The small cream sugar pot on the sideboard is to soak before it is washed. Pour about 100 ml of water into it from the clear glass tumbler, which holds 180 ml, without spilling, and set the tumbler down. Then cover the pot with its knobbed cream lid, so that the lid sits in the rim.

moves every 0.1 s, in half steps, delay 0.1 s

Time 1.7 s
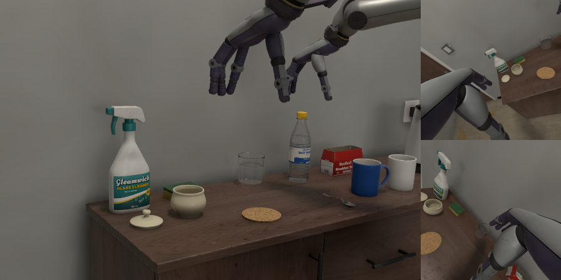C512 R564538595500600500423500564106t516488636i528615637m506616638r482616634 L522525481501600499576499435106t517512636i528385637m505384638r482384634

hold
R493502498497500503500t500501500i500499500r500496500
R482504491495498507500t500510503i500495502m500497501
R465506483490498513500t500502501i500497501m500497500r500498500
R447510474485498520500t500501501m500496500r500499500
R436512470481498527500
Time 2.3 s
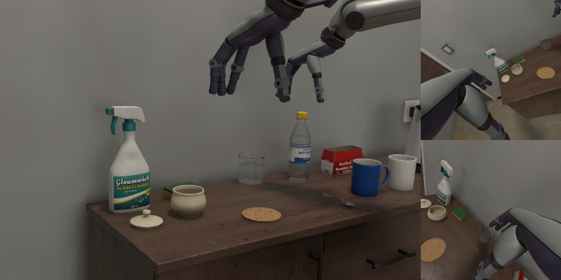C512 R558539592493600495423498563103t516493637i528611638m505613638r483612634 L522525481501600499576499435106t517512636i528385637m506384638r482384634

R433510467479498528500
R433508470479500528500
R436506473478504529500
R441504476479506531500
R445502481479506531500
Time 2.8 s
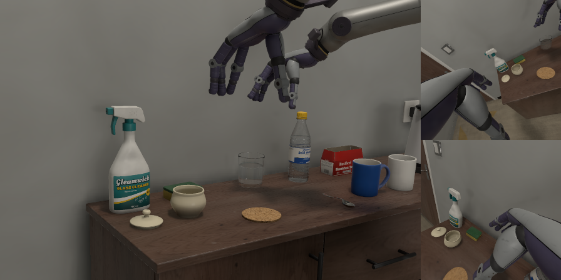C512 R539541583468592476425490565104t516491636i528612638m505612638r483612634 L522525481501600499576499435106t517512636i528385637m506384638r482384634

R447502484480508529500
R450502490482512528500
R454502494481514527500
R459502501481514527500
R464504507481518527500
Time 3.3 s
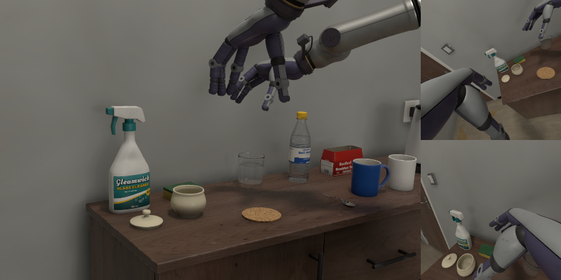C512 R525541580443574466435484574104t516491636i528612638m505612638r483612634 L522525481501600499576499435106t517512636i528385637m505384638r482384634

R468506511482520525500
R472508516484522524500
R475510521484524521500
R482514525485524520500
R488516529487526519500
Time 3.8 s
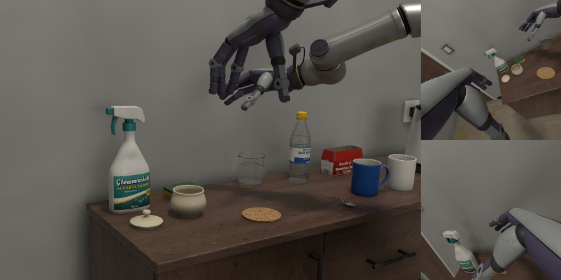C512 R515542585420552470457485589104t516491636i528612638m505612638r483612634 L522525481501600499576499435106t517512636i528385637m505384638r482384634

R493520532486528517500
R497524537487530516500
R504528539489530515500
R508530538489530512500
R512534539491532511500
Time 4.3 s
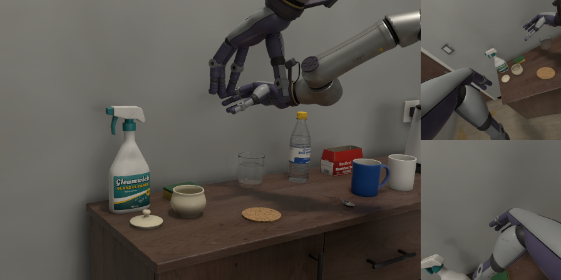C512 R515548596408537489485492598104t516491636i528612638m505612638r483612634 L522525481501600499576499435106t517512636i528385637m505384638r482384634

R518540540491534511500
R525544539491534508500
R528546539492534506500
R531550537494536502500
R537552534494536502500
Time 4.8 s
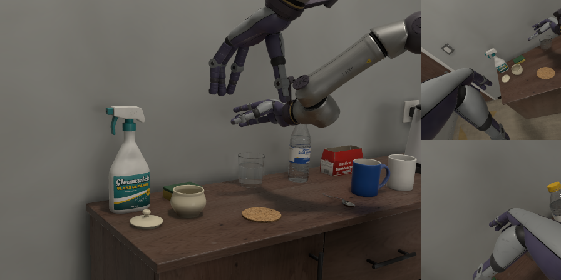C512 R521559606406530514514498599104t516491636i528612638m506612638r483612634 L522525481501600499576499435106t517512636i528385637m506384638r482384634

R540554532496536501500
R544558531496536498500
R546558527496536498500
R550564526497536497500
R549566521498534494500
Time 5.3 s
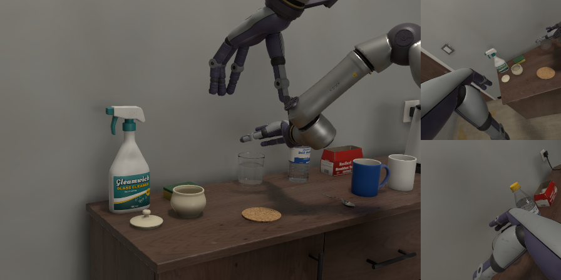C512 R533574616415531543546502589104t516491636i528612638m505612638r483612634 L522525481501600499576499435106t517512636i528385637m506384638r482384634

R549568519499534493500
R540558513499528493500
R526542507499518496500
R514522504499510498500
R504508502
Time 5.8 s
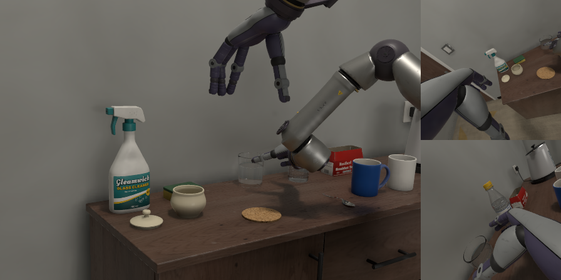C512 R545589620429536561566500575104t516491636i528612638m505612638r483612634 L522525481501600499576499435106t517512636i528385637m505384638r482384634

hold
hold
R498502501t500501501
R491508508t500505501i500497500m500495500r500495500
R480514517t500505500
R466522528t500502500
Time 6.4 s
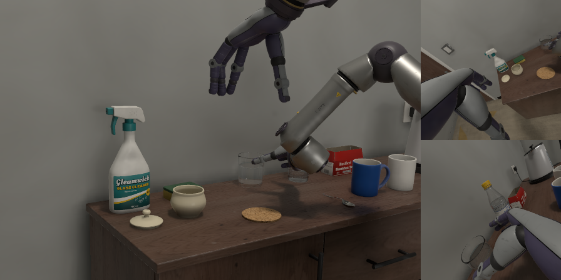C512 R544590621430536562566500575103t516492637i528611639m505611638r483611634 L522525481501600499576499435106t517512636i528385637m506384638r482384634

R459526535i500497500
R459528535
R463524531t500498500i500495500m500497500r500497500
R472520523t500496500i499491500m500492500r501492500
R482514515t500496499i499490499m500488500r501488500
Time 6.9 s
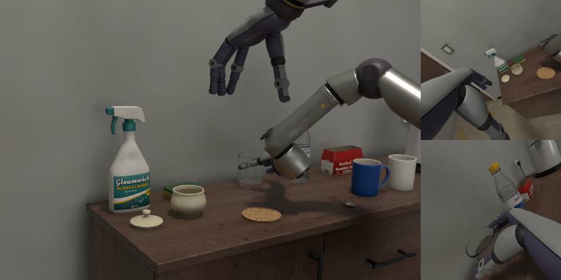C512 R534596629430536562566500575096t516494637i527606639m506606638r483607634 L522525481501600499576499435106t517512636i528385637m506384638r482384634

R491508508i499491499m500488500r501488500
R497502503i499490500m500489500r501489500
Rt500504501i500499500m500500499r500496500
Rt500517503i500494500m500498499
R500500500t501533504i499487499m500495499
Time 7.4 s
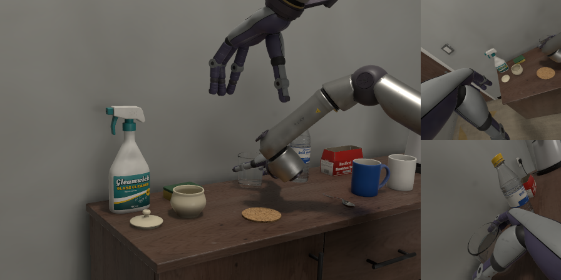C512 R532598632430536562566500575084t516492637i526593638m505593638r485592634 L522525481501600499576499435106t517512636i528385637m505384638r482384634

Rt502545499i498477497m500487498r500497500
R500500500t502537497i498478497m500487498
Ri498476496m500486497r500493499
Rr501493499
R500498500
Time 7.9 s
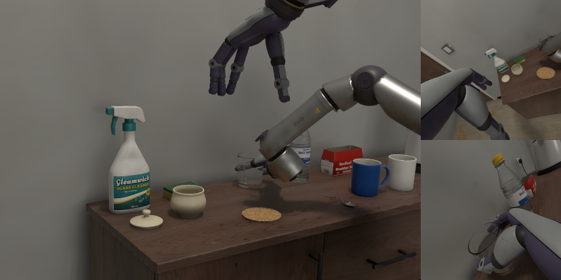C512 R532598631430536562566500575068t517507639i526591638m505592637r485592634 L522525481501600499576499435106t517512636i528385637m505384638r482384634

R500490497r500493499
R498476494
R492458481501496502500
R485450463502492499500
R478452443499486493500
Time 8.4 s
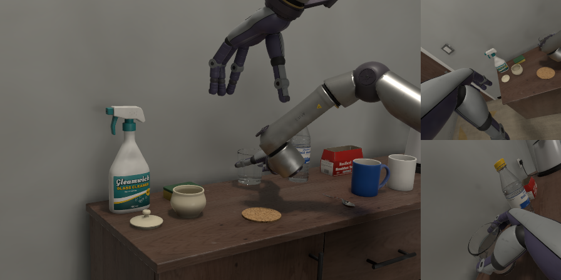C512 R530593628429536560565500576068t516506639i526590638m505591637r485590634 L522525481501600499576499435106t517512636i528385637m506384638r482384634

R469460429500484487500
R466468422501484486500
R464474420500484484500
R466478419500484484500
R465482417498486486500
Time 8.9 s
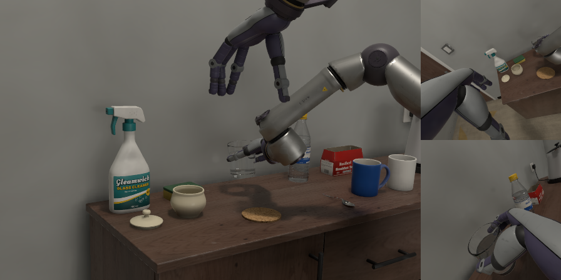C512 R522584608426545550553493585068t516506639i526590638m505591637r485590633 L522525481501600499576499435106t517512636i528385637m506384638r482384634

R465484417497488484500
R463484416499488483500
R463486416499488483500
R462490417497488481500
R463488419497490481500
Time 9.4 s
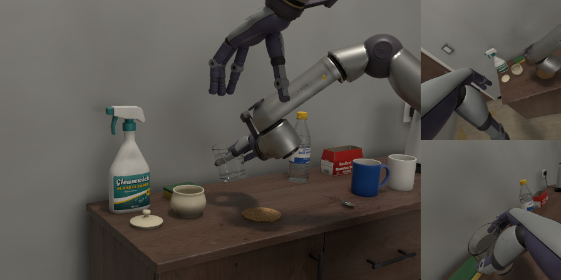C512 R513581588428555542543487590068t516506639i526590638m506591637r485590633 L522525481501600499576499435106t517512636i528385637m506384638r482384634

R464488420499490480500
R467492426498492478500
R473496439498494478500
R482496460500496484500
R490496479499498490500
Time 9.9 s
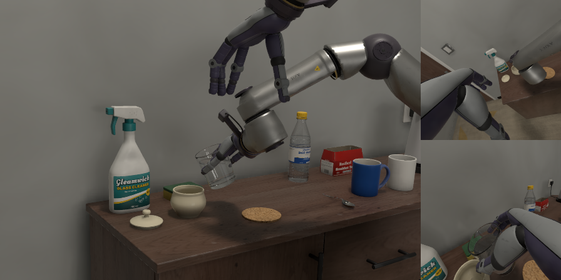C512 R504580567437569536533482593068t516506639i526590638m506590637r485590633 L522525481501600499576499435106t517512636i528385637m506384638r482384634

R496498493
hold
hold
hold
hold
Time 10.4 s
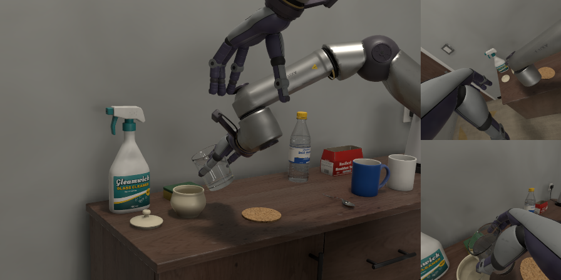C512 R503580565440572536532480593068t517506639i526590638m506590637r485590633 L522525481501600499576499435106t517512636i528385637m505384638r482384634

hold
hold
hold
hold
hold
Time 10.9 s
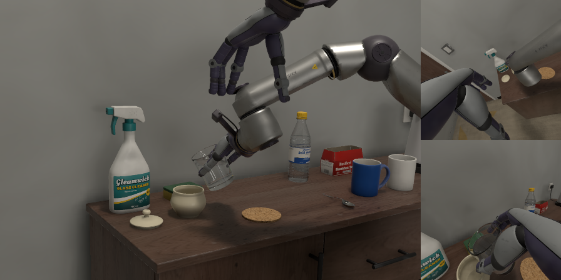C512 R503580565440572536532480593068t517506639i526590638m505590637r485590633 L522525481501600499576499435106t517512636i528385637m506384638r482384634

R494508502501502476500
R490516503501502452500
R493512501502502433500
R503504500504500426500
R500512497503498445500
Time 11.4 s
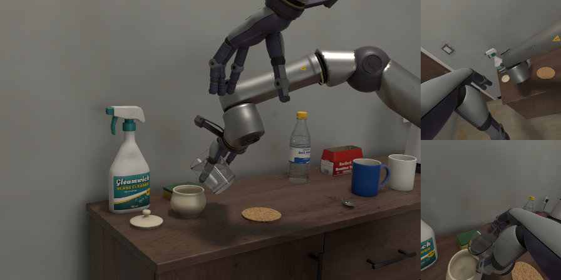C512 R503583565465586537526471592068t517506639i526590638m506590637r485590633 L522525481501600499576499435106t517512636i528385637m505384638r482384634

R493520498501498467500
R492514499502498480500
R493504501501500483500
R493496501501500483500
R492496499503500482500
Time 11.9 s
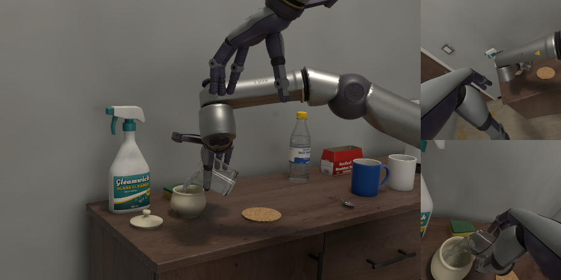C512 R503586565495592538514463592068t518506639i526590638m505590637r485589633 L522525481501600499576499435106t517512636i528385637m505384638r482384634

R493490501503500482500
R494486500501500486500t499534497i499478497m500489498
R497490500499498508500
R499500498499498533500
R506500500498500544500
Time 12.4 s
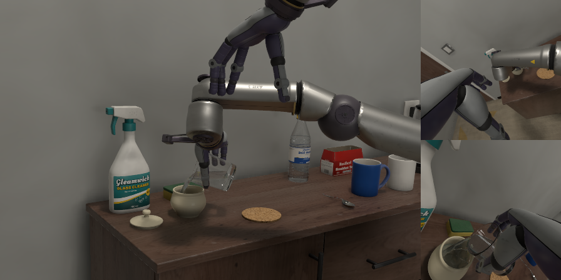C512 R502585565503592539510461591068t517505639i526589638m506590637r485589633 L522525481501600499576499435106t517512636i528385637m506384638r482384634

R510494499496500551500
R516486500494502555500
R514486498495502556500
R510486499496500551500
R506482500495500541500
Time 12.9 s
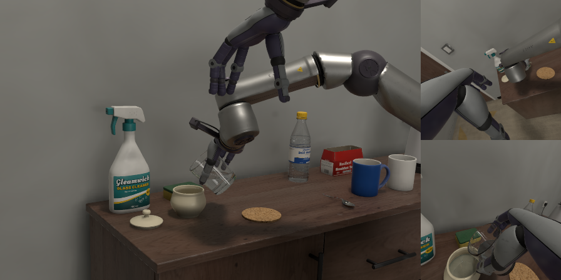C512 R502583565460584537527472592068t516505638i526589638m506590637r485589633 L522525481501600499576499435106t517512636i528385637m505384638r482384634

R504482502496502527500
R502490499499502511500
R502496499
hold
hold
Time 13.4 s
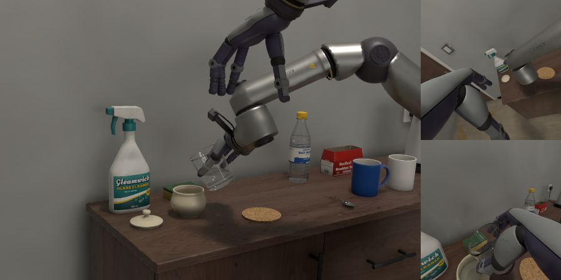C512 R502580565443574535532480593068t516505638i526589638m506590637r485590633 L522525481501600499576499435106t517512636i528385637m505384638r482384634

hold
hold
hold
hold
hold
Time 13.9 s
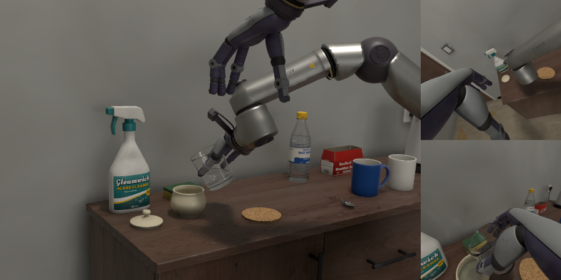C512 R502580565443574535532480593068t516505638i526589638m505590637r485590633 L522525481501600499576499435106t517512636i528385637m505384638r482384634

R504498507500500506500
R511500519499500511500
R524502548500504518500
R534504568501506523500
R540508582501508523500t502535497i499480497r500495500
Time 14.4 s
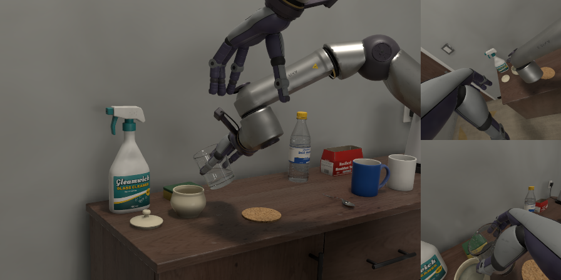C512 R505580570438569536534483592068t516505638i526589638m505590637r485590633 L522525481501600499576499435106t517512636i528385637m506384638r482384634

R541508583501508520500
R542512587503510519500
R541512586503512519500
R541514586501514517500
R541514586501514517500
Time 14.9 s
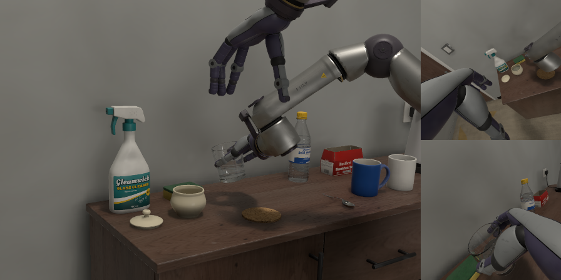C512 R515582593428555542544489589068t516505638i526589638m506590637r485590634 L522525481501600500576499435106t517512636i528385637m505384638r482384634

R539516584501516517500
R538520583500516516500
R538522583500516516500
R538524580500518516500
R533528571500518513500
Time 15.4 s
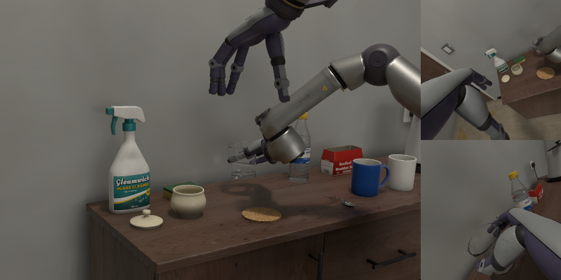C512 R526588619427542554558498581068t516506638i526589638m505590637r485590634 L522525481501600499576499435106t517512636i528385637m505384638r482384634

R526532559501514507500
R519530541500510503500
R512530524500506500500
R506522510t503534497r500494500
R501518504
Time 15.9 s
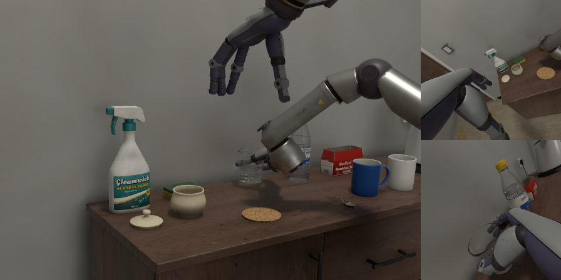C512 R532595631430539561566501575068t516506638i526589638m506590637r485590634 L522525481501600499576499435106t517512636i528385637m506384638r482384634

R500508500
hold
hold
R500498500
R500500500t502526499i499484498m500491498r500496499 Lt500498501i500503501m500503500r500503500
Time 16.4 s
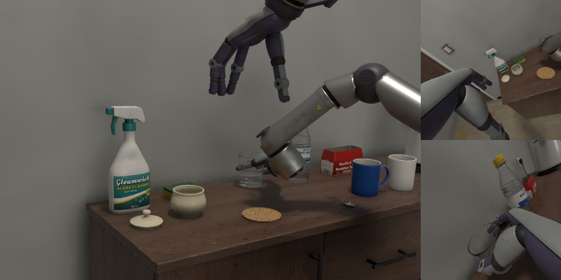C512 R532598631431539561566501575068t516505638i526589638m505590637r485590634 L522525481501600499576499435106t517512636i528385637m506384638r482384634

Rt501509501i500495500m500497500r500499500 Lt500492501i499508501m500508500r501508500
Rt500499500i500501500m500501500r500501500 Lt500489501i499512501m500512500r501512500
R500498500t500499500i500501500m500502500r500501500 Lt500487500i499511500m500512500r501512500
Rt500499501i500502500m500502500r500502500 Lt500489500i499510499m500512500r501512500
Rt501499501i500502500m500502500r500503500 Lt500489500i499510500m500512500r501512500
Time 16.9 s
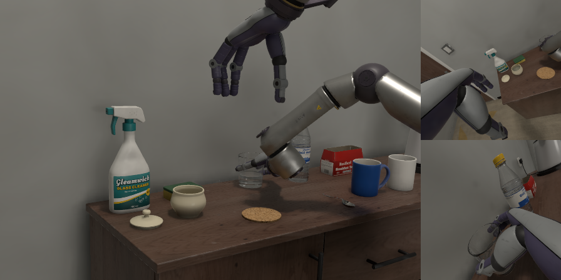C512 R532598632431539561566501575072t516503638i526591638m506592638r485591634 L522525481501600499576499435089t517501637i527397639m506395638r483395634

Rt501495500i501507500m500507500r499507500 Lt500487500i499511500m500512500r501512500
Rt502490498i501515500m500515500r499513500 Lt500487500i499512500m500512500r501512500
Rt502488497i501515500m500513500r499513500 Lt500489500i499510500m500512500r501512500
Rt502488497i501509500m500508500 Lt500497500i500505500m500505500r500505500
Rt500496499i500501500 Lt500498500i500505500m500505500r500504500
